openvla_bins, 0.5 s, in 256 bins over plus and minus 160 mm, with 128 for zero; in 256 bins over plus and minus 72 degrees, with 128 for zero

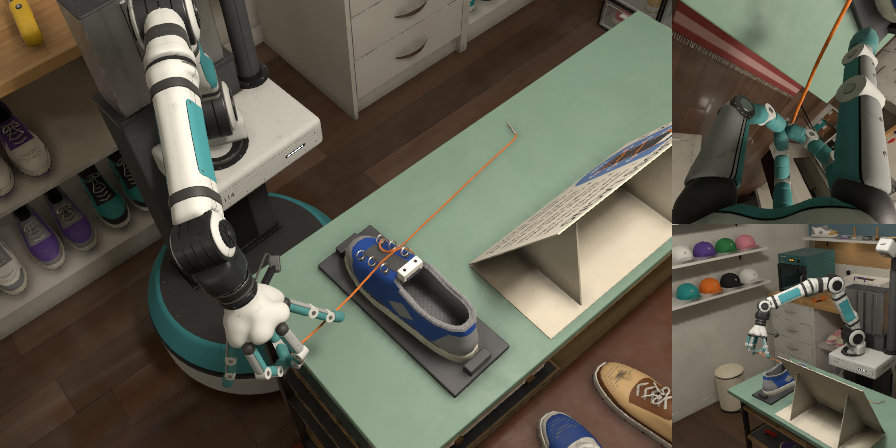R -72 211 1099, 42 74 53, 27 45 -85, 1, tips 0 -11 132, 100 -33 140, 6 6 134, -6 3 132, -99 -32 141. Base. Camera 1114, -8 -58 -81

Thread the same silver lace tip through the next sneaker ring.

77 186 92 117 125 138 0 128 128 128 128 128 128 128 128 128 128 128 128 129 129 129 128 128 128
